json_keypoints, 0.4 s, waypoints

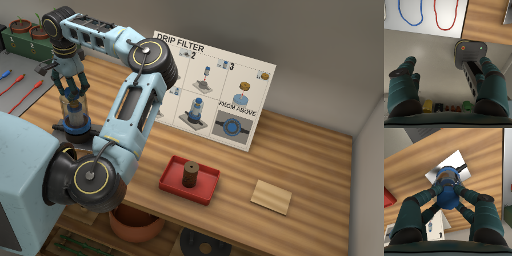R 444 20 196, 0 0 -100, 45 89 0, 18, tips 19 -17 130, 19 17 130, -19 20 131, -19 -20 131. L 287 330 234, 0 0 -100, 0 -100 0, 112, tips 19 66 131, 19 -66 131, -19 -66 131, -19 66 131. Base. Camera -304 -441 896, 71 9 -69, 23 -97 11
{"right": {"points": [444.0, 20.5, 315.7, 435.3, 3.0, 195.8, 452.5, 37.1, 195.7], "thumb": [19.0, -17.0, 129.5], "index": [18.6, 17.4, 130.1], "middle": [-18.6, 19.6, 130.6], "ring": [-18.6, -19.6, 130.9]}, "left": {"points": [287.0, 330.6, 353.5, 286.9, 264.5, 233.7, 286.8, 396.2, 233.4], "thumb": [18.6, 66.1, 131.0], "index": [18.6, -66.1, 131.0], "middle": [-18.6, -66.1, 131.0], "ring": [-18.6, 66.1, 131.0]}, "base": [0.0, 0.0, 0.000]}

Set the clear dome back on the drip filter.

{"right": {"points": [443.5, 19.9, 314.1, 431.5, 18.9, 194.1, 455.4, 20.7, 194.1], "thumb": [18.0, -0.2, 122.6], "index": [18.6, -10.3, 116.2], "middle": [-18.6, -10.3, 115.7], "ring": [-18.6, 12.3, 114.9]}, "left": {"points": [287.3, 330.4, 353.5, 287.3, 264.3, 233.6, 287.2, 396.0, 233.4]}, "base": [0.3, 0.7, 0.000]}
